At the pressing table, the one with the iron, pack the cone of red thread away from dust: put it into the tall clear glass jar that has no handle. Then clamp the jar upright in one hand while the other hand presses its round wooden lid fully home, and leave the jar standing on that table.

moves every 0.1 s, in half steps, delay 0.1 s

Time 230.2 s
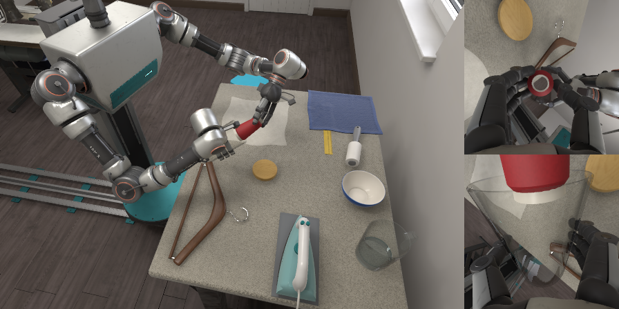C550 R485706437516588544540535415093t500441645i523550646m500552646r477551646e411701386 L517689446456571445471431434038t500527645i523481645m500471647r477476646e501685540

L471524494t500501500i500498500m500499500r500498500
L483516497t500501500i500497500m500498500r500497500
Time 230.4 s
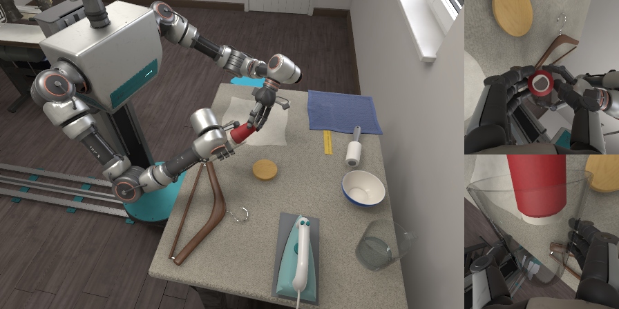C550 R485706437516588544540535415093t500441645i523550646m500552646r477551646e411701386 L513692445456571445471431434041t500528645i523480645m500470647r477476646e500687541

Lt500503500i500497500m500497500r500497500
L498500501t500507500i500489501m500493500r500492500
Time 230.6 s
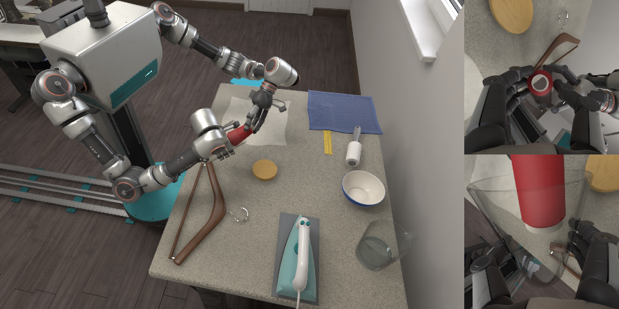C550 R485706437516588544540535415093t500441645i523550646m500552646r477551646e411701386 L512694444455571445471431434042t500528645i523479645m500469647r477474646e499688541

Li500489501m500496500
L508494501500502497500i500491501
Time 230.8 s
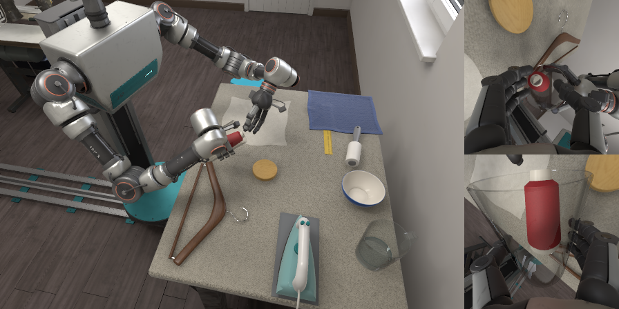C550 R485706437516588544540535415093t500441645i523550646m500552646r477551646e411701386 L512694445455571445471431434049t500532645i523474645m500465647r477471646e499688541

L526484506501504492500t500508500i500490501m500495500r500492501
R500498500502500496500e493500490 L542480506503508483500t500512500i500487501m500489500r500488501
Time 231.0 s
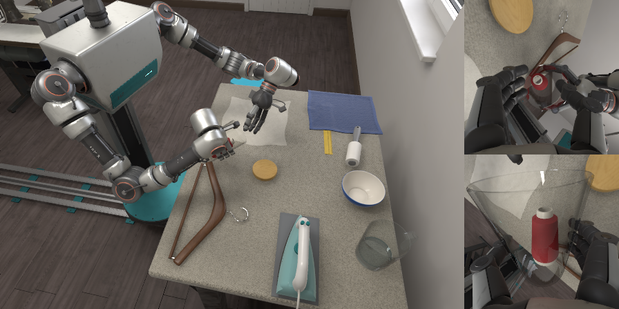C550 R485706437516588544540535415093t500441645i523550646m500552646r477551646e411701386 L513693445456572446469431434052t500534645i523468646m500464647r477467646e501686540

R501500502503500488500e483502483 L551482502507514475500t500517500i500483500m500484499r500484500
R501500504506498481500e470506480 L544494493509516471500t500519500i500481500m500482500r500482500
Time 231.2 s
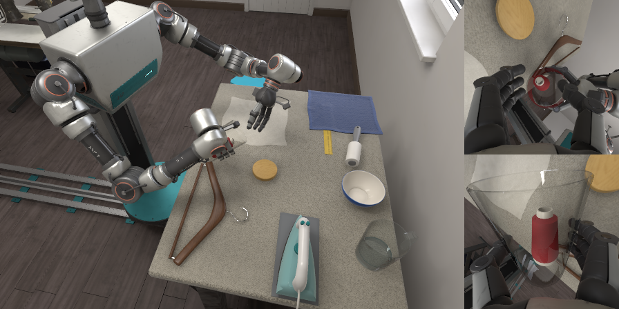C550 R486706437519587545541535416093t500441645i523550646m500552646r477551646e409701384 L519691446459576449461435435065t500541645i523460647m500458647r477460647e504681539

R501500504510496473500 L526514481508516470500t500520500i500481500m500482500r500481500
R502502506511496467500 L511530475506518468500t500518500i500485500m500481500r500485500
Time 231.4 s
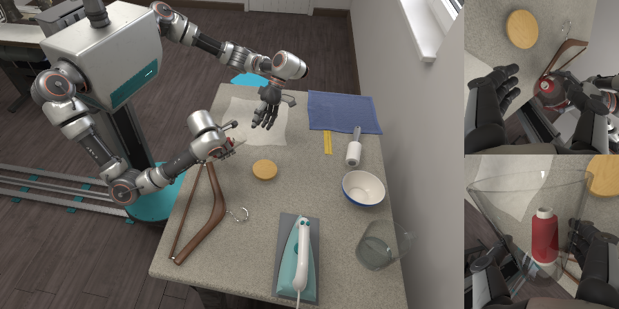C550 R486707438526584548545533417093t500441645i523550646m500552646r477551646e405703382 L523691444465581454450442436087t500551645i523449647m500447647r477449647e506677536

R502502506510496466500 L504538472506518468500t500518500i500483500m500485500r500483500
R502502506510496466500 L503540470505516469500t500512500r500487499
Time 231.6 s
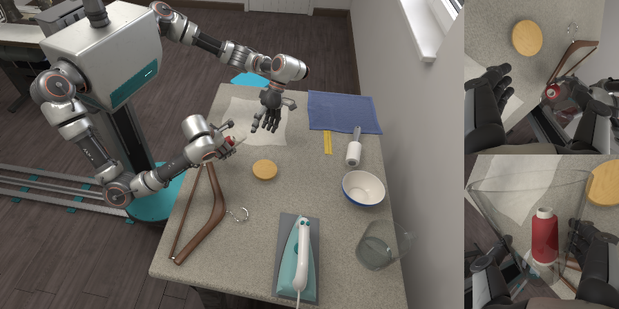C550 R487707439536578551550530419093t500441645i523550646m500552646r477551646e399706382 L525695441472586458439450439109t500562645i523439647m500435647r477439647e506676534

R502504506512496466500 L503542470506516471500i500491499m500496499
R503504508512496466500 L505542469508516470500t500506500
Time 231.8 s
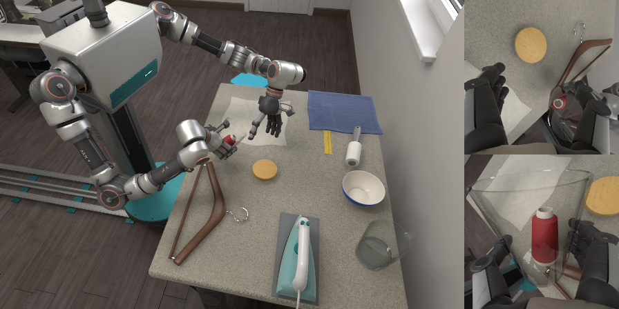C550 R487707439544571555556526421093t500441645i523550646m500552646r477551646e392710383 L525700438480590461430459442123t500570645i523430647m500429647r477430647e506676532

R503504508510496466500 L505542469506516468500i500499500m500499500r500499500
R503506508510496466500 L502542469506516468500t500502499m500499500
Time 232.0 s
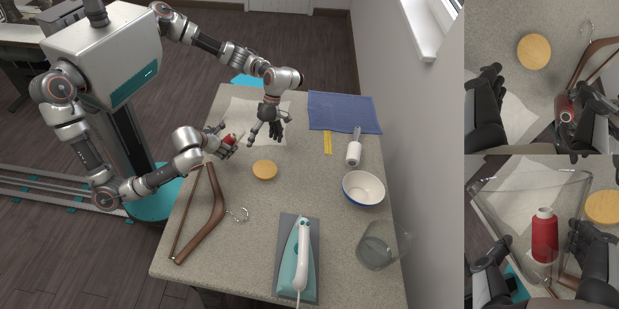C550 R488708440550564558559523423093t500441645i523550646m500552646r477551646e389711384 L526704435486592465424467445125t500571645i523428647m500429647r477429646e506675530

R503506508511496465500 L502542469508516470500
R503506508512496466500 L503540473506516471500e493508478
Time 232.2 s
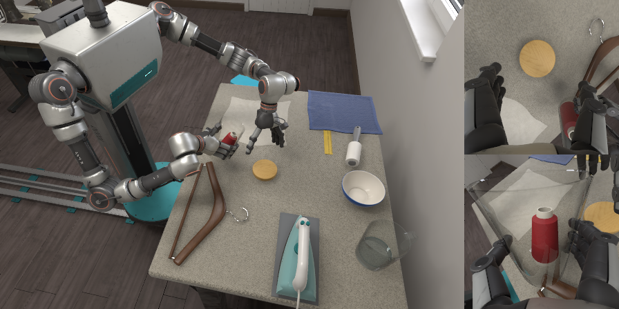C550 R489709441559552562564516425093t500441645i523550646m500552646r477551646e380715387 L526710431497595468415481450126t500573645i523428647m500428647r477428646e506675526

R502506506512496466500 L502536476504514475500
R504506505510496466500 L501528482503510480500
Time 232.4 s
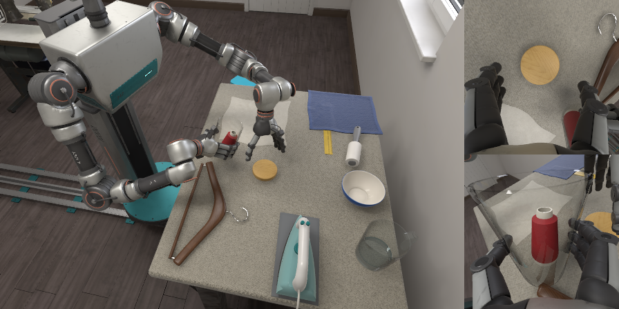C550 R489709442564541565567511427093t500441645i523550646m500552646r477551646e375718390 L527714428506595470411491456126t500573645i523428647m500428647r477428647e505676524

R504508505509498469500 L502516489503506488500
R504516505508498474500 L500508493502504493500
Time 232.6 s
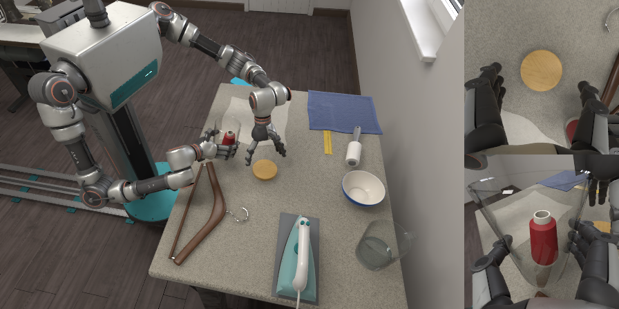C550 R490710443568530567569505428093t500441645i523550646m500552646r477551646e372720394 L527717426511595471409498459126t500573645i523428647m500428647r477428647e504676523

R505532506504498485500
R503538508502500493500
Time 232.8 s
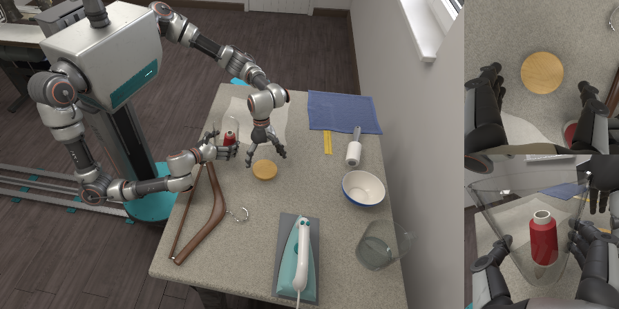C550 R490711443569524568570501429093t500441645i523550646m500551646r477551646e370721396 L527718426512595472409500460126t500573645i523428647m500428647r477428647e504676523

R501528504
R498516501
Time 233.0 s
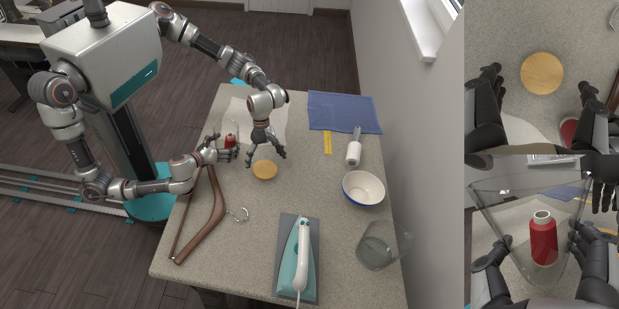C550 R491717444570521569570500429093t500441645i523550646m500551646r477551646e369722399 L527718426512595472408500460126t500573645i523428647m500428647r477428647e504676523

L498500501
hold
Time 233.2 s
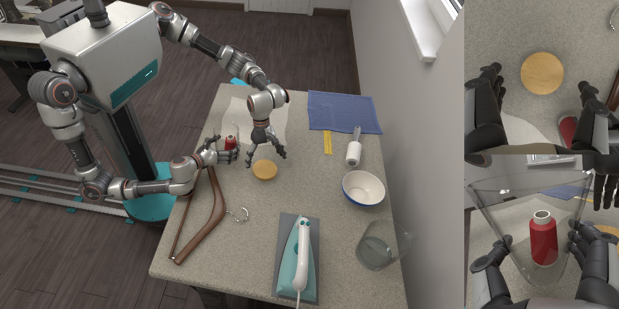C550 R491718444570520569570500429093t500441645i523550646m500551646r477551646e369722400 L527718426512595472409500460126t500573645i523428647m500428647r477428647e504676523

hold
hold
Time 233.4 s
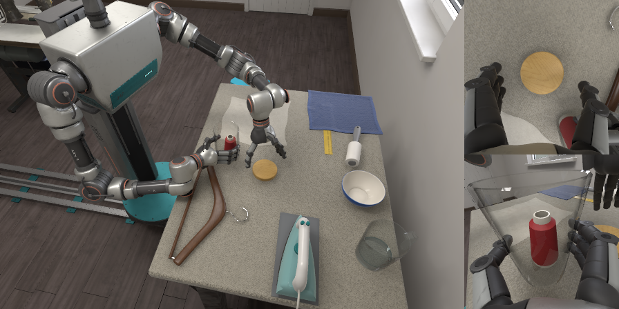C550 R490718444570521569570500429093t500441645i523550646m500551646r477551646e369722400 L527718426512595472409500460126t500573645i523428647m500428647r477428647e504676523

L502518493507500502500
L505536489512500506500t500496500i500502500m500503500r500503500
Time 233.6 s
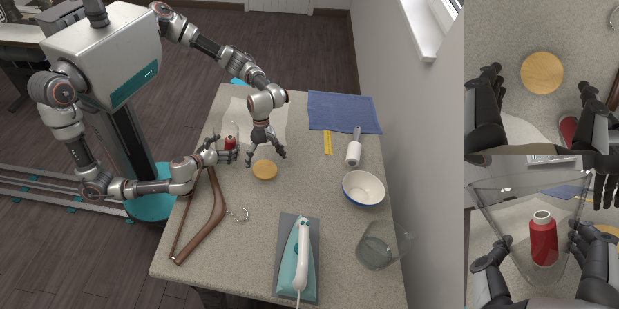C550 R490718444570521568570500429093t500441645i523550646m500551646r477551646e369722399 L527719425512596474408500460126t500573645i523428647m500428647r477428647e504676521

L505544489511500505500t500491500i500508500m500509500r500509500
L504544492507500502500t500487500i500511500m500512500r500512500
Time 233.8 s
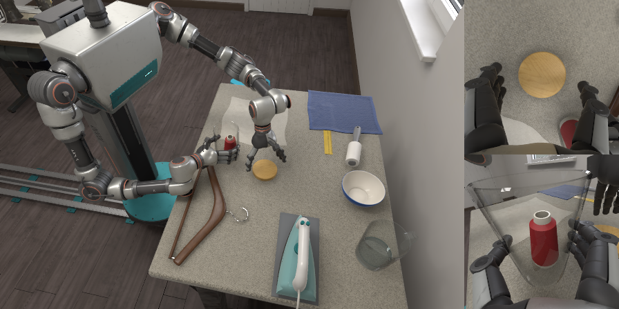C550 R490718444570521568570500429093t500441645i523550646m500551646r477551646e369722399 L528724424509597478408500460120t500570645i523431647m500432647r477432647e503676518

L502536496t500489500i500511500m500511500r500511500
L500524500t500492500i500511500m500511500r500511500
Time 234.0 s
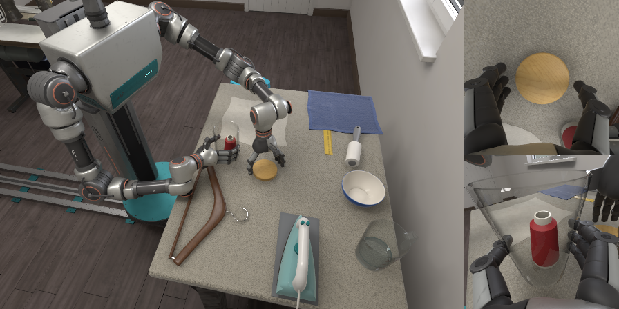C550 R490718444570521568570500429093t500441645i523550646m500551646r477551646e369722399 L528729424509597479409500460104t500562645i523439647m500440647r477440647e502677516

L501512502t500494500i500511500m500511500r500511500
L500504500t500495500i500511500m500511500r500511500
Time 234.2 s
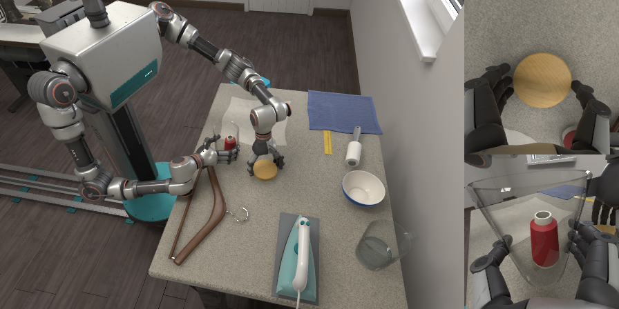C550 R490718444570521568570500429093t500441645i523550646m500551646r477551646e369722399 L528730424509597479409500460096t500559645i523445647m500445647r477446647e502678516

Lt500502500i500511500m500499500r500511500
Lt500507500i500511500r500512500
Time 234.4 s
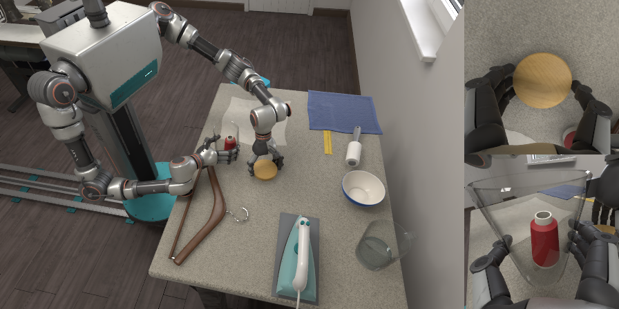C550 R490718444570521568570500429093t500441645i523550646m500551646r477551646e369722399 L528730424509597479409500460095t500560645i523451647m500446647r477451647e502678516

Lt500496501i500500499m500502500r500501500
Lt500482501i500501500m500509500r500502500
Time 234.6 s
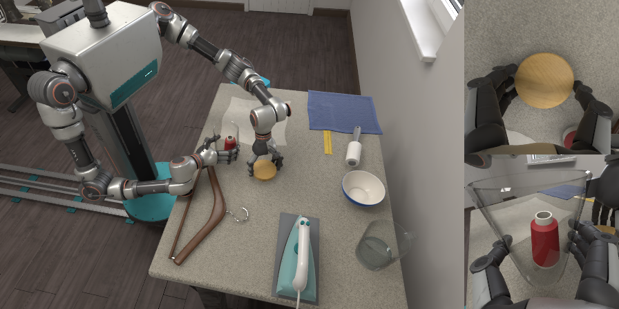C550 R490718444570521568570500429093t500441645i523550646m500551646r477551646e369722399 L528730424509597479409500460101t500564645i523455647m500445647r477455647e502678516

Lt500469500i500504500m500514500r500504500
Lt500470499i500510500m500514500r500511499
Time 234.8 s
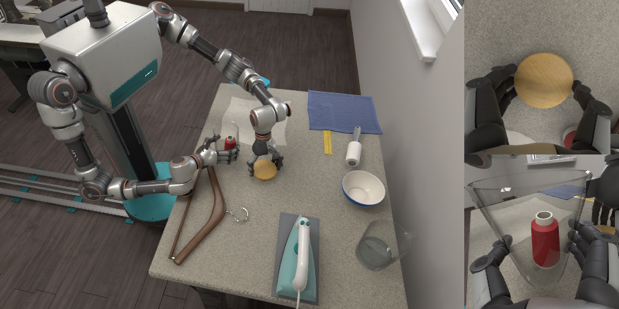C550 R490718444570521568570500429093t500441645i523550646m500551646r477551646e369722399 L528730424509597479409500460094t500559645i523452647m500448647r477452647e502678516

L500496500500502500500t500470498i500516499m500519500r500517499
L500480500500506500500i500517499
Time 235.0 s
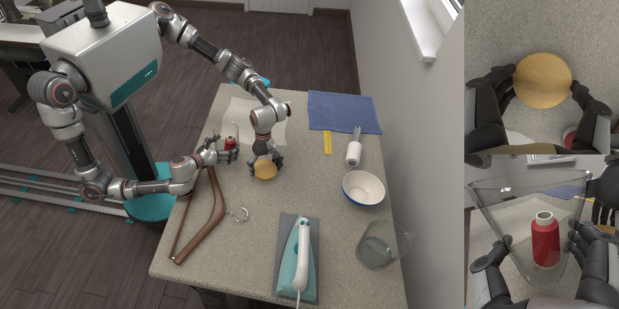C550 R490718444570521568570500429093t500441645i523550646m500551646r477551646e369722399 L528730424509597479408500460092t500557645i523451647m500447646r477452647e502678517

L500458500500512500500
L498432501500518500500i500516499
